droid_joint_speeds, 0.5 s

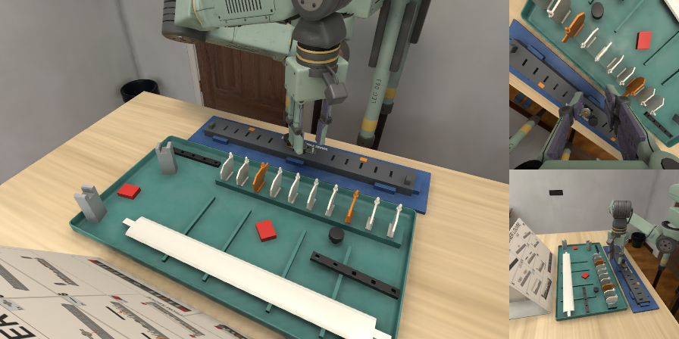R joints 44 107 -62 118 -60 104 34, 563 128 119, -1 0 -100, 76 -65 -1, 36. Torso joints 577. Base. Camera 1009 312 468, -61 -42 -67, -55 83 -2

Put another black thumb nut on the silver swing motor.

[-0.41, 0.00, -0.20, -0.43, -0.20, 0.02, -2.09, 0.68, -0.002, 0.000, 0.000, 0.000]
